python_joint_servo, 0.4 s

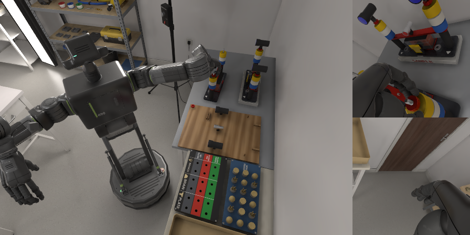R joints 98 64 -48 115 -95 109 -134, 382 -307 449, 0 0 -100, 100 0 0, 96, tips 15 -12 123, 21 106 124, 4 106 125, -13 107 122, -28 104 102. L joints 121 31 86 121 -66 -53 -81, 28 672 229, 0 0 -100, 0 -100 0, 25, tips 15 -25 124, 24 -64 125, 7 -67 126, -10 -40 65, -21 -39 59. Torso joints 381. Base. Camera 848 20 1126, -56 25 -79, 46 88 -5
right.servo_j([1.714, 1.120, -0.836, 2.010, -1.660, 1.906, -2.347])
right.gripper.move(0.096)
right.move_thumb(0.015, -0.012, 0.123)
right.move_index(0.021, 0.106, 0.124)
right.move_middle(0.004, 0.106, 0.125)
right.move_ring(-0.013, 0.107, 0.122)
right.move_little(-0.028, 0.104, 0.102)
left.servo_j([2.110, 0.545, 1.507, 2.116, -1.151, -0.928, -1.416])
left.gripper.move(0.025)
left.move_thumb(0.015, -0.025, 0.124)
left.move_index(0.024, -0.064, 0.125)
left.move_middle(0.007, -0.067, 0.126)
left.move_ring(-0.010, -0.040, 0.065)
left.move_little(-0.021, -0.039, 0.059)
torso.move(0.381)
base.move(0.000, 0.000, 0.000)

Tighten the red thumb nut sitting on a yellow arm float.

right.servo_j([1.716, 1.118, -0.835, 2.009, -1.659, 1.908, -2.347])
left.servo_j([2.117, 0.553, 1.503, 2.112, -1.152, -0.941, -1.449])
left.gripper.move(0.001)
left.move_thumb(0.018, -0.058, 0.113)
left.move_index(0.022, -0.052, 0.121)
left.move_middle(0.006, -0.051, 0.119)
left.move_ring(-0.010, -0.040, 0.062)
left.move_little(-0.020, -0.039, 0.056)
